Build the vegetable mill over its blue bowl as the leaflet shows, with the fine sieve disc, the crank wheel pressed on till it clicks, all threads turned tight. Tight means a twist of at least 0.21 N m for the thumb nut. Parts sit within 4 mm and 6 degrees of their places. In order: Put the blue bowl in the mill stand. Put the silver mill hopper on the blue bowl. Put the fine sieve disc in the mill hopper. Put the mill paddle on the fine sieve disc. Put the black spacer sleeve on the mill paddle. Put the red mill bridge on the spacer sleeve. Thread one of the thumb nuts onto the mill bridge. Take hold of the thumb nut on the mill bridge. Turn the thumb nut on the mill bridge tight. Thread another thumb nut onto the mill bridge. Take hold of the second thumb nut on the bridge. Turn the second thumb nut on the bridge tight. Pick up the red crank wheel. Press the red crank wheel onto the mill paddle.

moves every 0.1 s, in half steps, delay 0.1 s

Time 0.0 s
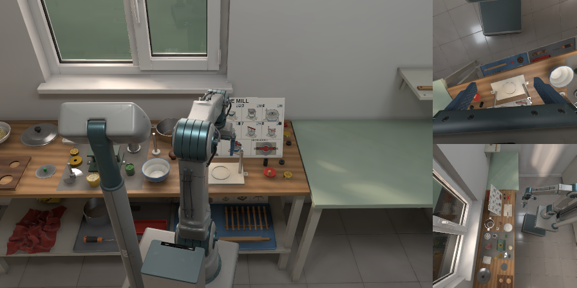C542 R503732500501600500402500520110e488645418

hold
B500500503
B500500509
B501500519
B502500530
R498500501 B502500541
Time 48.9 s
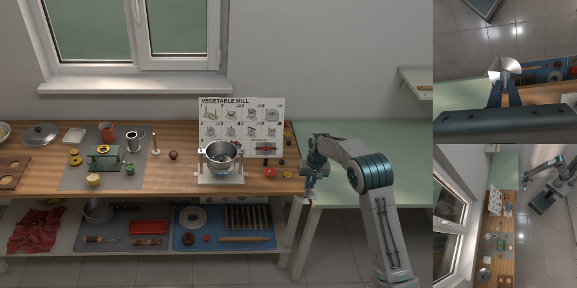C542 R599772496500600500400500506011e603672416

B568495420
B572494417
R502500499 B574494414
B576493413
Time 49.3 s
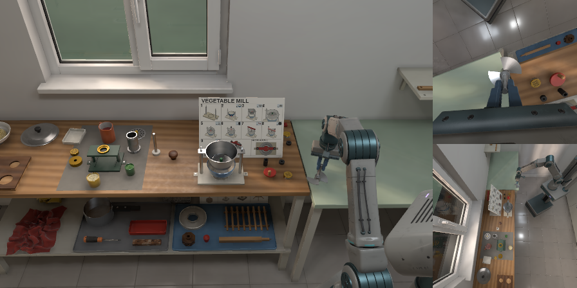C542 R618772522500600500404500528011e603672442

B576493413
B575493414
B573494417
B571494421
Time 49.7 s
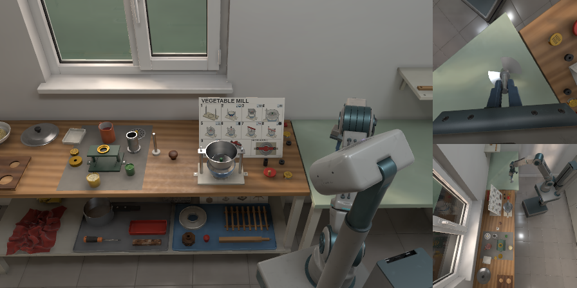C542 R644772544500600500414500551011e610672471

B568495424
B564495428
B558496434
R500498500 B552496441
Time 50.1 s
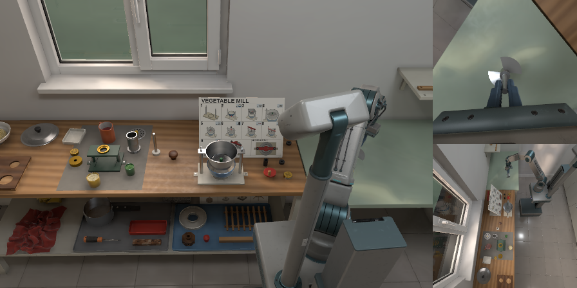C542 R670772559500600500427500569011e621672495

B545497450
B538498458
R497500499 B530498468
B522498476
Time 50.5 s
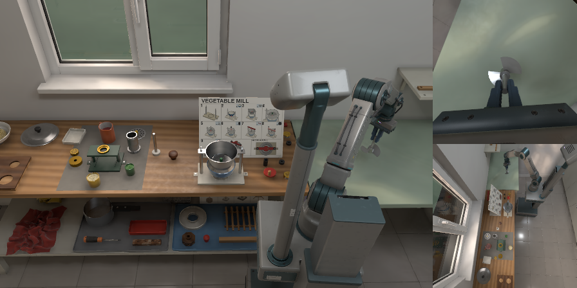C542 R689772565500600500438500578011e632672510

B513499486
R498498501
hold
hold
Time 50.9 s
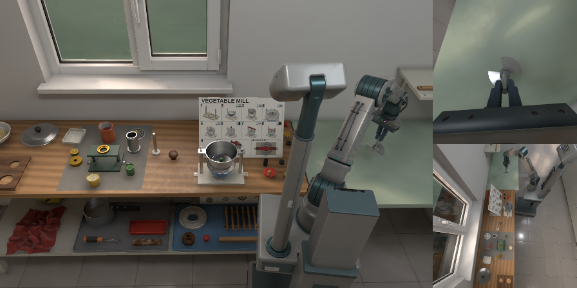C542 R693772567500600500440500580011e636672514

hold
R498500501 B500500500
R481496500
R460492501500498500500
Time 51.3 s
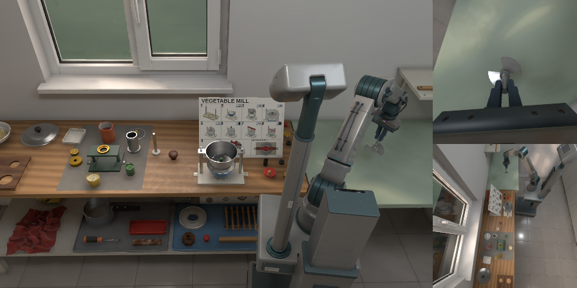C542 R692772567500600500440500580011e636672514

R427486503500492500500
R399482504500488500500
R376478504500484500500
R367476503498482501500
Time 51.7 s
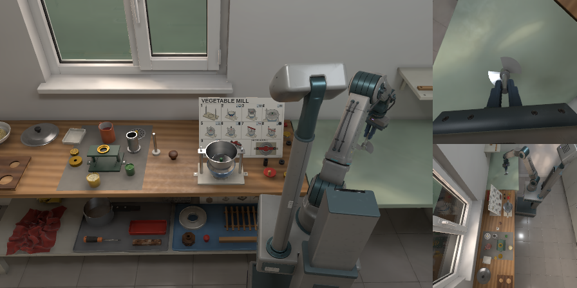C542 R676770567500600500436500576011e628666512

R365476501498478501500
R365476501498478501500
R364476499500476500500
R364476499501476502500
